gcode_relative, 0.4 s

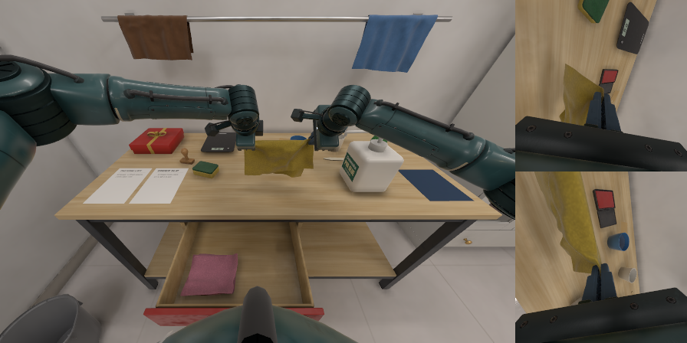R 609 -175 959, 69 3 -72, 72 1 69, 3. L 610 29 959, 69 -1 -73, 73 0 69, 3. Base. Head 0 38. Camera 116 0 1218, 79 0 -62, 0 -100 0

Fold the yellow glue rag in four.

T1 G91 G1 X19.4 Y-0.7 Z6.6 A-0.2 B1.7 C-0.7 S3.5
T2 G91 G1 X18.4 Y1.6 Z6.9 A0.1 B1.2 C0.0 S3.5
